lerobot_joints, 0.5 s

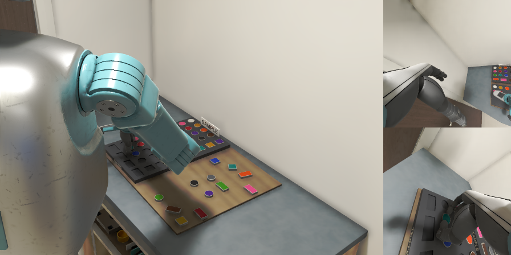R joints 33 21 -51 82 11 -59 38, 520 -135 21, 2 -7 -100, 98 18 1, 12, tips 18 28 107, 18 64 108, 6 45 63. L joints 117 1 -59 70 66 -113 61, 473 -8 598, 0 0 -100, -100 0 0, 96, tips 15 12 123, 21 -106 124, 4 -106 125. Torso joints 437. Base. Camera -668 -440 830, 86 7 -51, 10 -99 3
{"right_j1.pos": 33.2, "right_j2.pos": 21.2, "right_j3.pos": -51.2, "right_j4.pos": 82.4, "right_j5.pos": 10.9, "right_j6.pos": -59.4, "right_j7.pos": 37.8, "right_grip.pos": 12, "right_thumb_x.pos": 18.0, "right_thumb_y.pos": 27.9, "right_thumb_z.pos": 107.0, "right_index_x.pos": 17.9, "right_index_y.pos": 64.3, "right_index_z.pos": 108.1, "right_middle_x.pos": 6.2, "right_middle_y.pos": 44.5, "right_middle_z.pos": 63.2, "left_j1.pos": 116.8, "left_j2.pos": 1.0, "left_j3.pos": -59.2, "left_j4.pos": 70.0, "left_j5.pos": 65.8, "left_j6.pos": -113.0, "left_j7.pos": 60.5, "left_grip.pos": 100, "left_thumb_x.pos": 15.2, "left_thumb_y.pos": 12.0, "left_thumb_z.pos": 123.1, "left_index_x.pos": 21.2, "left_index_y.pos": -105.7, "left_index_z.pos": 124.2, "left_middle_x.pos": 4.1, "left_middle_y.pos": -106.2, "left_middle_z.pos": 125.3, "t1.pos": 437.1, "forward.pos": 0.0, "left.pos": 0.0, "turn_left.pos": 0.0}

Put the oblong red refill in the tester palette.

{"right_j1.pos": 29.8, "right_j2.pos": 27.2, "right_j3.pos": -49.0, "right_j4.pos": 93.3, "right_j5.pos": 12.1, "right_j6.pos": -63.7, "right_j7.pos": 39.2, "right_grip.pos": 16, "right_thumb_x.pos": 17.0, "right_thumb_y.pos": 24.9, "right_thumb_z.pos": 107.0, "right_index_x.pos": 16.8, "right_index_y.pos": 68.1, "right_index_z.pos": 108.1, "right_middle_x.pos": 6.2, "right_middle_y.pos": 44.5, "right_middle_z.pos": 69.2, "left_j1.pos": 116.8, "left_j2.pos": 1.0, "left_j3.pos": -59.2, "left_j4.pos": 70.0, "left_j5.pos": 65.8, "left_j6.pos": -113.0, "left_j7.pos": 60.5, "left_grip.pos": 100, "left_thumb_x.pos": 15.2, "left_thumb_y.pos": 12.0, "left_thumb_z.pos": 123.1, "left_index_x.pos": 21.2, "left_index_y.pos": -105.7, "left_index_z.pos": 124.2, "left_middle_x.pos": 4.1, "left_middle_y.pos": -106.2, "left_middle_z.pos": 125.3, "t1.pos": 437.1, "forward.pos": 0.0, "left.pos": 0.0, "turn_left.pos": 0.0}
